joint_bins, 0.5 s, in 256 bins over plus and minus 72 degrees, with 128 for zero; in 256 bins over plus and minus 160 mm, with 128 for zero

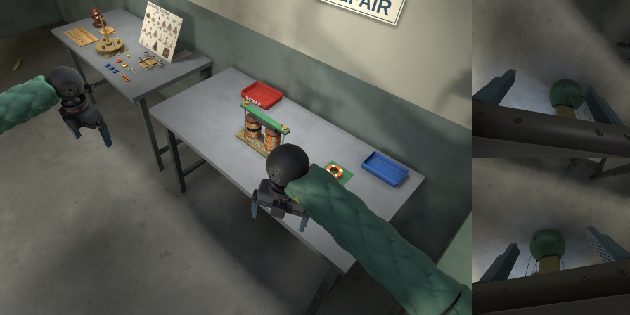R joints 121 49 -98 108 -67 98 -120, 692 -213 411, 0 0 -100, 0 -100 0, 110. L joints 128 55 -113 92 111 -98 34, 785 421 412, 0 0 -100, 0 -100 0, 110. Torso joints 601. Base. Camera 270 -257 1092, 64 23 -74, 33 -94 -1

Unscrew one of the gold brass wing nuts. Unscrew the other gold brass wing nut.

128 128 128 128 128 128 128 255 128 128 128 128 128 128 128 255 128 180 158 123
